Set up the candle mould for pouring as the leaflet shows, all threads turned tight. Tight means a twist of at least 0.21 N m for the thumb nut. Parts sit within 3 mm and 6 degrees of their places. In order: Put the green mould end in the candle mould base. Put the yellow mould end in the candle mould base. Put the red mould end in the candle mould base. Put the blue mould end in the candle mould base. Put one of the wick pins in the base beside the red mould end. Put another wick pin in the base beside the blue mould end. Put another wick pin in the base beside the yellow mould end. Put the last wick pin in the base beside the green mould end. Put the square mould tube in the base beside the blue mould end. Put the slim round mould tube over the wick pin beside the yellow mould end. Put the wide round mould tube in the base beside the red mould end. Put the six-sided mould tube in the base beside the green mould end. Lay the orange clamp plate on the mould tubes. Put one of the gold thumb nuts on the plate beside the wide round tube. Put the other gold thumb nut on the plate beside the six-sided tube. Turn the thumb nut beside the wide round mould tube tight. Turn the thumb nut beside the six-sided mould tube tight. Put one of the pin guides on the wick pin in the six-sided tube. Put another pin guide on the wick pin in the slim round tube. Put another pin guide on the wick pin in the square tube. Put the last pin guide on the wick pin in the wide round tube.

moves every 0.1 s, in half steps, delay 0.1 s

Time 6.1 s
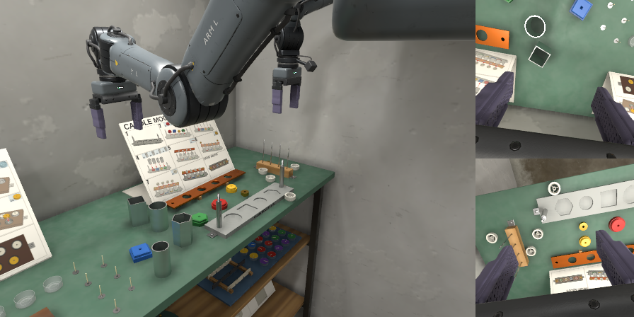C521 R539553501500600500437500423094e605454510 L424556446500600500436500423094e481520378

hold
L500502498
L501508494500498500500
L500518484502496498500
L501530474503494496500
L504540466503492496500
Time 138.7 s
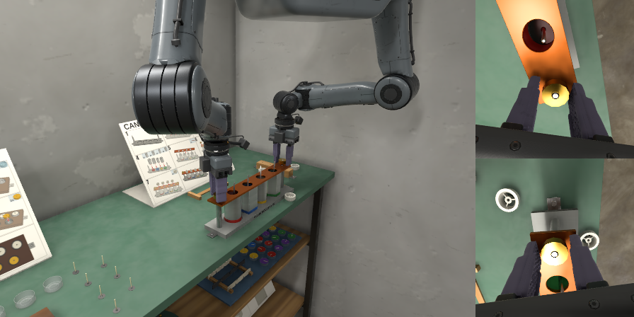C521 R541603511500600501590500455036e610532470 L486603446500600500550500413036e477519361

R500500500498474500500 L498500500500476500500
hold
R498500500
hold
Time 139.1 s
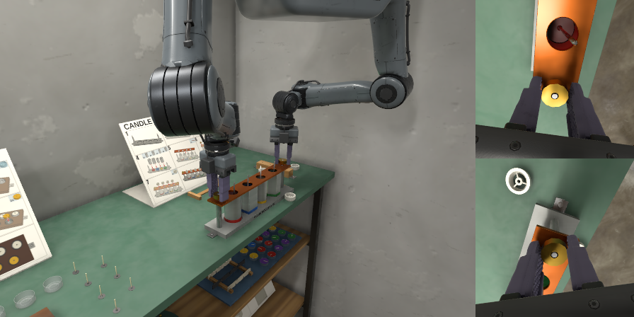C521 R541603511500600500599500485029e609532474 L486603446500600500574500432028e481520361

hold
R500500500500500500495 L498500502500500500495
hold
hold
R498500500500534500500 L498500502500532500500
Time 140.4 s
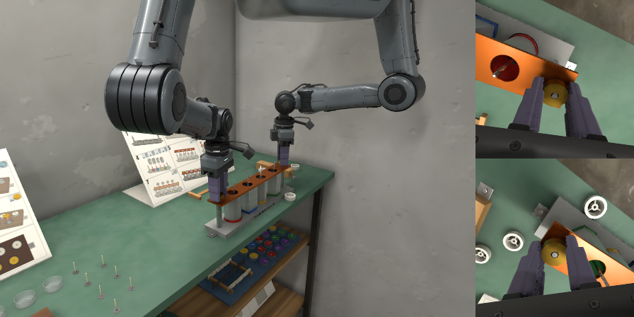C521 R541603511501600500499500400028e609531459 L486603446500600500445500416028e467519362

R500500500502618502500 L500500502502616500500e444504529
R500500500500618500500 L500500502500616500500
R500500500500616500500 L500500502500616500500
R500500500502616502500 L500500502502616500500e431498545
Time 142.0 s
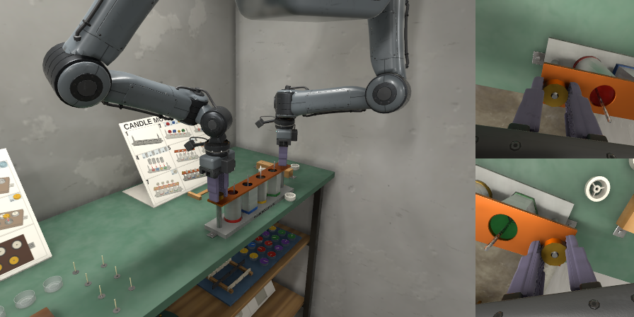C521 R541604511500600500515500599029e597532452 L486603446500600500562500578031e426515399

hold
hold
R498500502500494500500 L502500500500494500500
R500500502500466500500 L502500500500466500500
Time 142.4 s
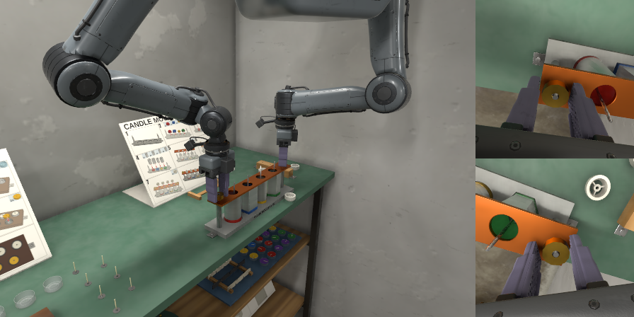C521 R541604511500600500515500599037e596532451 L486603446500600500563500578036e425515400

R500500502500434500500 L500500500500436500500
R502500500500410500500 L500500500500410500500
R500500498500394500500 L500500500500392500500
R500500498500386500500 L502500500500386500500
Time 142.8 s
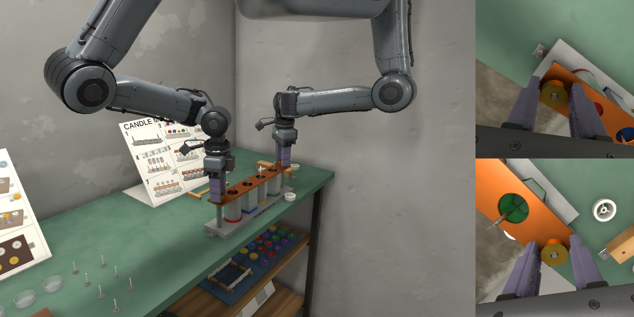C521 R540604511500600500461500592037e601532453 L486603446500600500513500599036e429517394

R500500500500386500500 L500500500500386500500
R500500502500386500500 L500500502500386500500
R500500500500386500500 L500500500500386502500
R500500500500386500500 L500500500500386502500
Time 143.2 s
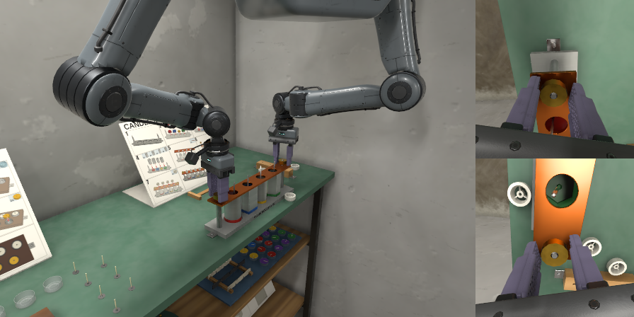C521 R540604511501600501404500528037e607530454 L486603446500600500432501573036e439520383

R500500500498386500500 L500500500502386500500
R500500500498386500500 L500500500502386500500
R498500500500386500500 L498498500500386500500
R500500500500386500500 L500498502500386500500
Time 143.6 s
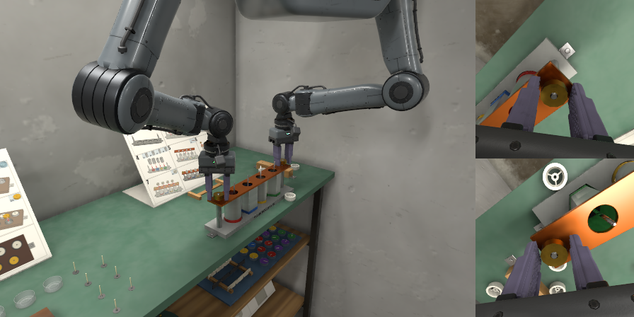C521 R540604511501600500417501444037e609530455 L486603446500600500400500494036e452520371

R500498502500386500500 L502500502500386502500
R498500500498386500500 L500500502500388502500
R500500500498386500500 L500500502502388500500
R500500500500386500500 L500500500502386500500
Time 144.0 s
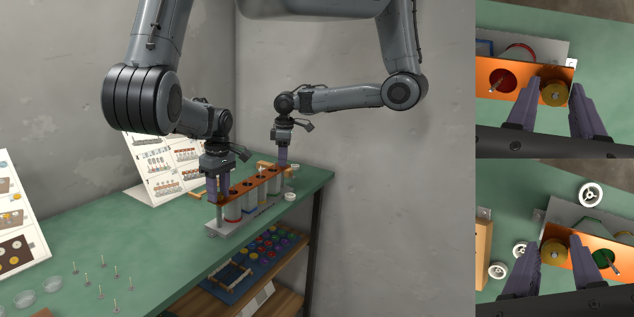C521 R541604511500600500490500400037e610530458 L486603446500600499441500419036e465520364

R500500500500386500500 L498500500500386502500e525498491
R500500500500386498500 L500498502500388502500
R498500502500386498500 L498498502500388502500
R500500500498386498500 L500500500500386500500
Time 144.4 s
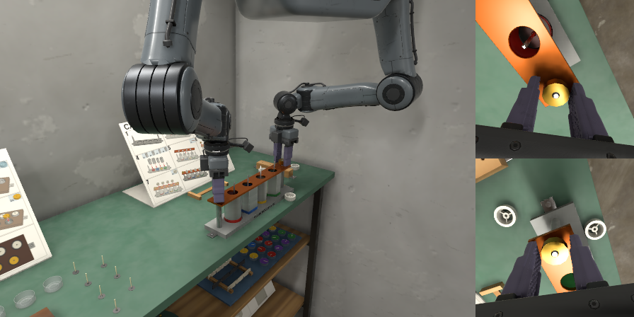C521 R540603511500600501570501429037e610531464 L486603446500600500524500403036e473519361

R500500498498394500488e497502554 L500502500502394500488
R500500500498434500500 L500500500500432502500
R502502500498476500500 L498500502500474502500
L496500499
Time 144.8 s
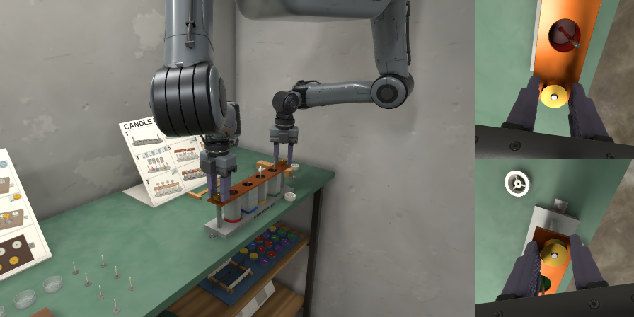C521 R541603511501600500599500484034e610532474 L487603446500600500578500437036e482520361

R498500498500500500500
hold
R498500498500500500495
L498500502500500500495
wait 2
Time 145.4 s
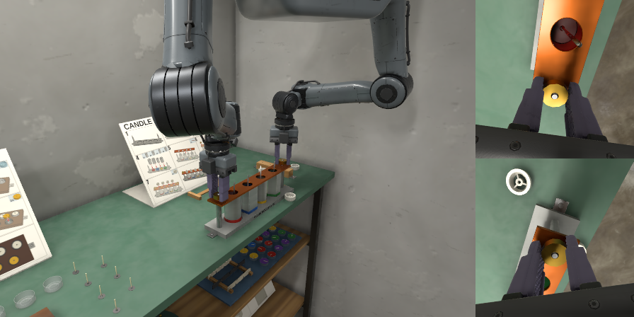C521 R541603511500600500599500485028e609532475 L486603446500600499578500437028e482520362

R498500498500534500500 L498500502502534500500
R498502498500570500500 L498500502502570500500
R498502498500596502500 L498500502500594500500e454498498
R498502498500610502500 L498500502500608500500
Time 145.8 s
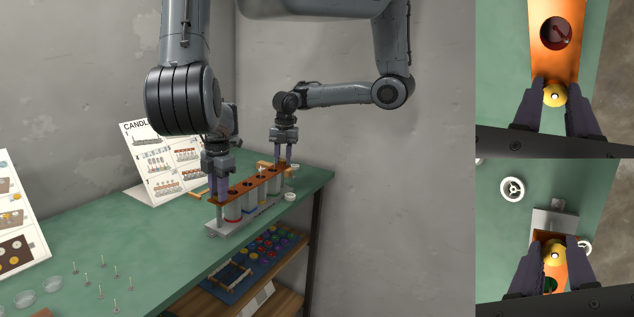C521 R541604511501600500592500461028e609532471 L486603446500600500560500420028e479520361

R498502498500616502500 L498500502500616500500
R498500498500618502500 L498500502500618500500
R498500498500618502500 L498500502500618500500
R498500500500618502500 L498500502500616500500
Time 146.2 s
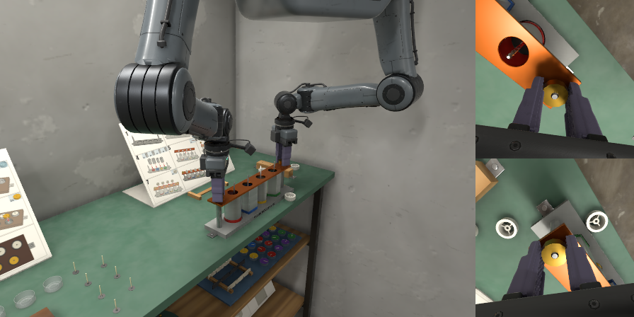C521 R541604511501600500532500405028e609531461 L486603446500600500480500402028e469519362

R498500500502618502500 L500500502500616500500
R498500500502618500500 L500500502500618500500e444504529
R498500500500618500500 L500500502500618500500
R498500500502618502500 L500500502500616500500
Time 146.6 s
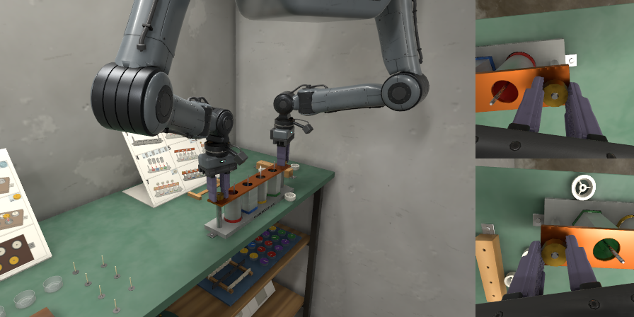C521 R541604511501600500447501415028e609530456 L486603446500600500412500453028e460520366

R498500500502618502500 L500500502500616500500
R498500500500618500500 L500500502500618500500
R498500500500618500500 L500500502500618498500
R500500500500618502500 L500500502500618498500e434492560
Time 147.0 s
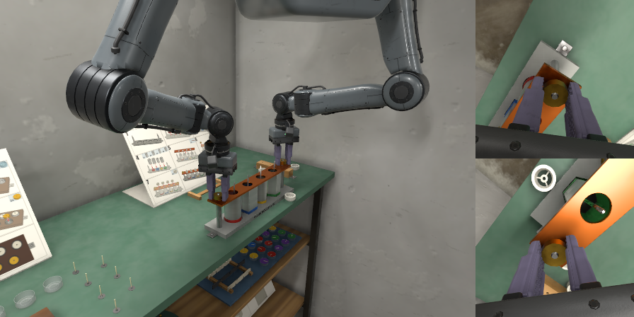C521 R541604511501600500401501487028e608530454 L486603446500600500408500538028e447520375

R500500500502618502500 L500500502500618500500
R500500500502616500500 L500500502500616500500
R500502500500616500500 L500500502500614500500
R500502500500618502500 L500500502500610500500
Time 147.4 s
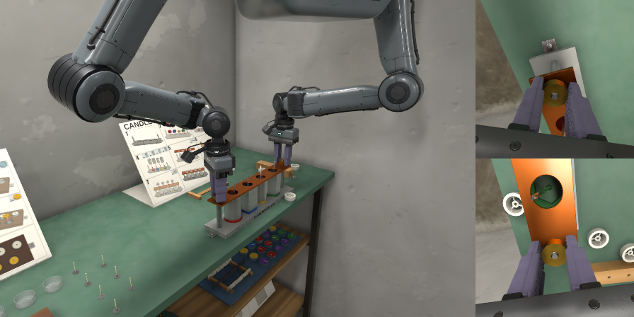C521 R540604511501600500427500568028e605531454 L486603446500600500470500596028e434518388

R500502500500618502500 L500500502500600500500
R500502498500608500510 L500500500500584500510
R502500498500568500508 L500500500500552500508
hold
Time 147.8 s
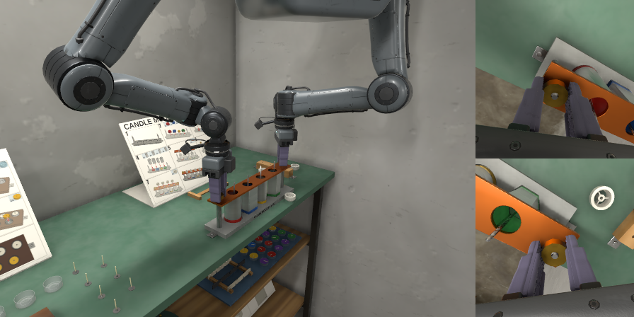C521 R540604511501600500504500600028e597532453 L486604446500600500543500591028e427516397

hold
hold
R500500500
R500500502500496500500 L500500500500496500500
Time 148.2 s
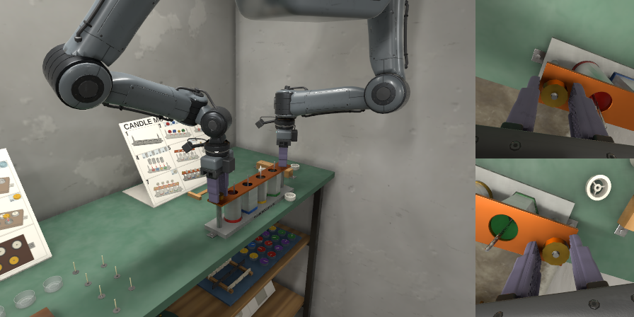C521 R541604511501600500515500599036e596532452 L486604446500600500550500587036e426515398

R500500502500468500500 L500500500500470500500
R500500500500434500500 L500500500500440500500
R500500498500408500500 L500500500500418500500
R500500500500392500500 L500500500500406500500
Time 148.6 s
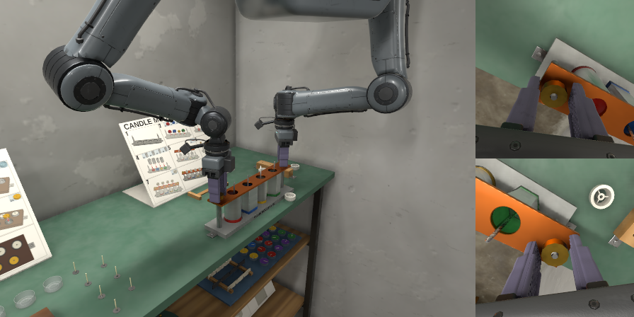C521 R541604511501600500489500599036e599532453 L486603446500600500528500596036e428516395

R500500500500386500500 L500500500500400500500
R502500500500386500500 L500500500500396500500
R500500500500388500500 L502500500500396500500
R500500500498386500500 L500500500500396500500
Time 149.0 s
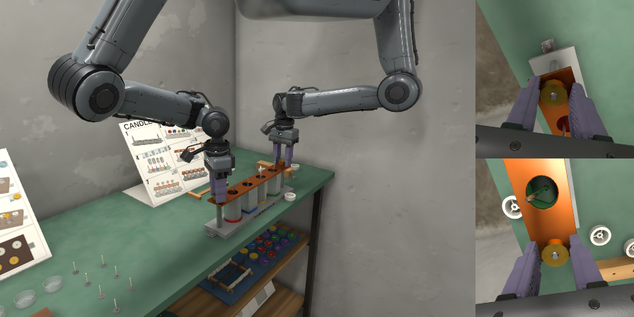C521 R541604511501600501418500557036e605531454 L486604446500600500455500589036e436519385

R500500500498386500500 L500500500500396500500
R500500500498386500500 L500500500500396502500
R500500500500386500500 L500500500500396502500
R498500500500386502500 L500500500500396500500
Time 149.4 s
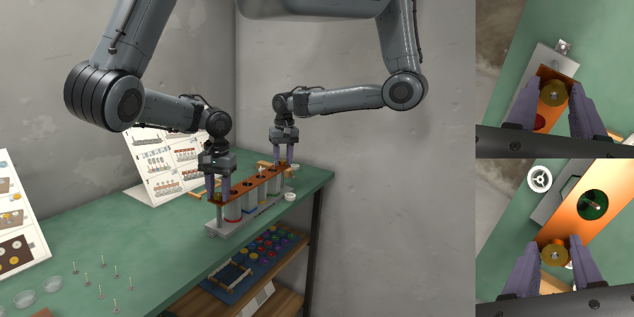C521 R541604511501600500404501474036e609530455 L486604446500600500404500529036e449521374

R498500500498386500500 L500500500502398500500
R498500500498386500500 L500498502502398502500e532494474
R500500502500386500500 L497498504500398502500
R502500500500386500500 L500500502500398500500
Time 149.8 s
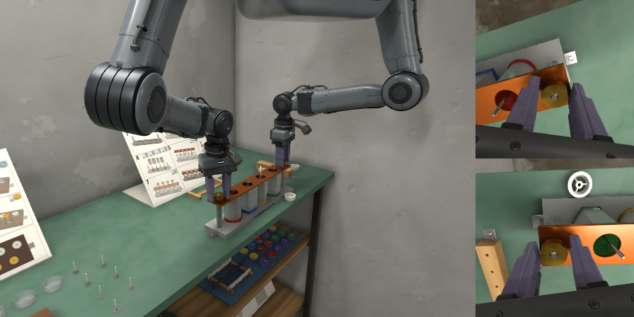C521 R540604511500600500459500409036e609530456 L486604446500600500413500452036e460520366

R502500500500386500500 L502500500502400500500
R498500500498388500500e494506533 L500500500502404500500
R498500500498388498500 L498500500500416500500
R500500502500386498500 L500500500500428500500e515500496
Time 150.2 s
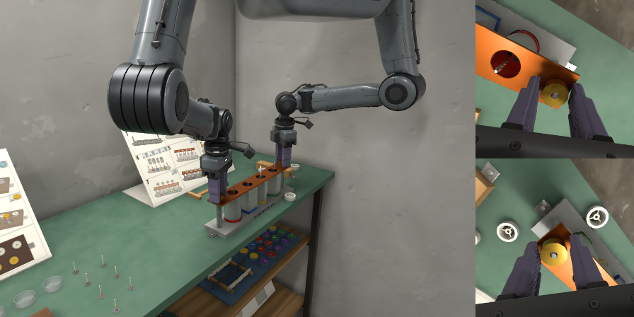C521 R540604511500600500544500410036e610531462 L486604446500600500471500404036e469519362

R500500500500386500500 L500500500500438502500
R498500500498394500488 L498500500500448502488
R500500500498432500500 L500500502500468500500
R500500500498474500500 L500500500500486500500
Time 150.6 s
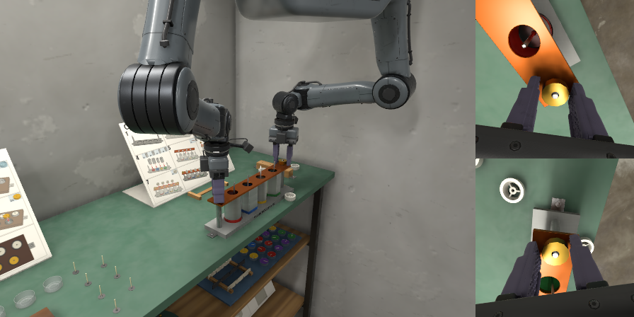C521 R540604511500600501597500474036e610532474 L486604446500600500520500402036e472519361

R500502498
hold
hold
hold
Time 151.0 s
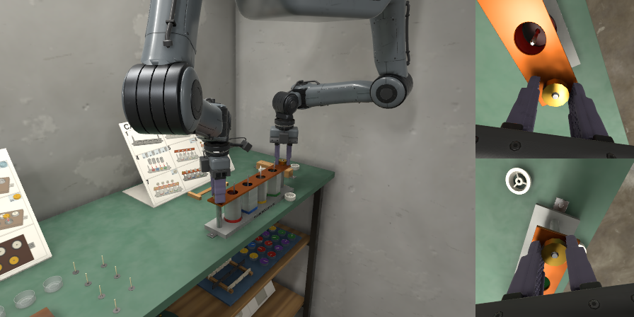C521 R541604511500600500599500486029e610532476 L486604446500600500526500404036e473519361

R498500500500502500495
hold
hold
R498502500500534500500 L500500502502530500495
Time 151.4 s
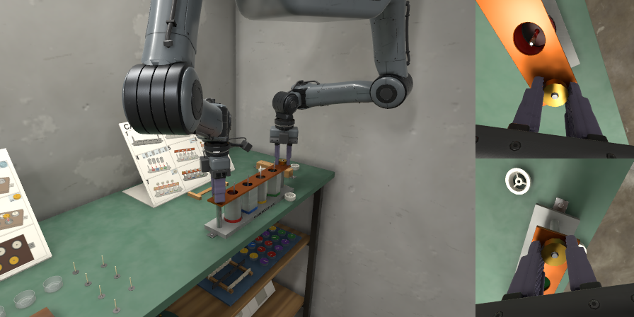C521 R541604511500600500599500485028e610532476 L486604446500600499526500403028e473519361

R498502500500570500500 L500500502502562500500
R498502500502594500500 L500500502500584500500
R498502500502610500500 L500500502500596500500
R498502500500616502500 L500500502500602500500
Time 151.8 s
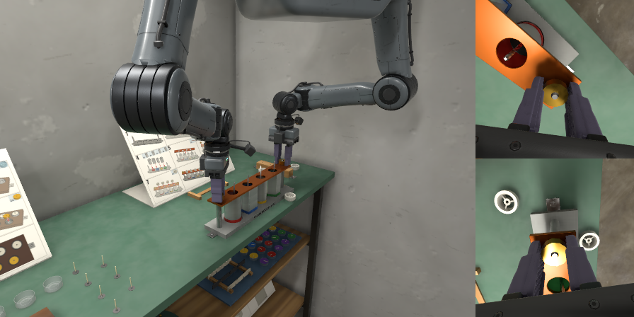C521 R541604511501600501577500436029e609532469 L486604446500600500477500403028e469519362

R498502500500618502500 L500500500500604500500
R498502500500616502500 L500500500500604500500
R498502500502616502500 L500500500500604500500
R498502500502618502500 L500500500500604500500e451504532
